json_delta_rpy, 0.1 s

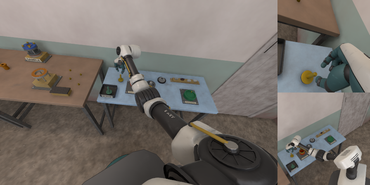R 711 -260 107, 0 0 -100, 90 43 0, 12, tips 15 28 124, 16 66 126, 6 43 74, -10 41 66, -21 39 59. Base. Head -30 45. Camera 138 -44 655, 49 -35 -80, -49 -87 8

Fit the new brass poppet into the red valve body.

{"arm": {"position": {"x": -0.5, "y": -0.3, "z": -6.0}}}
